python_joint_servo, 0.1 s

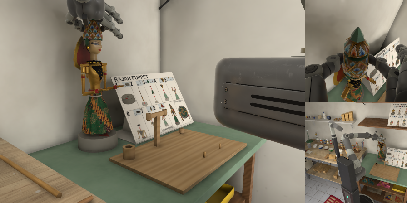R joints -70 53 -73 99 -8 11 150, 801 93 453, 82 -40 -41, -44 -90 0, 49, tips 0 -37 176, 30 97 175, 0 35 178, -30 98 175. Torso joints 825. Base. Camera -54 386 347, 83 -53 -19, -54 -84 0
arm.servo_j([-1.224, 0.928, -1.269, 1.731, -0.143, 0.200, 2.618])
arm.gripper.move(0.049)
arm.move_thumb(0.000, -0.037, 0.176)
arm.move_index(0.030, 0.097, 0.175)
arm.move_middle(0.000, 0.035, 0.178)
arm.move_ring(-0.030, 0.098, 0.175)
torso.move(0.825)
base.move(0.000, 0.000, 0.000)

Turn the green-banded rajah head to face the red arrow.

arm.servo_j([-1.223, 0.993, -1.295, 1.653, -0.141, 0.360, 2.625])
arm.gripper.move(0.034)
arm.move_thumb(0.000, -0.016, 0.170)
arm.move_index(0.030, 0.094, 0.176)
arm.move_middle(0.000, 0.002, 0.167)
arm.move_ring(-0.030, 0.097, 0.176)
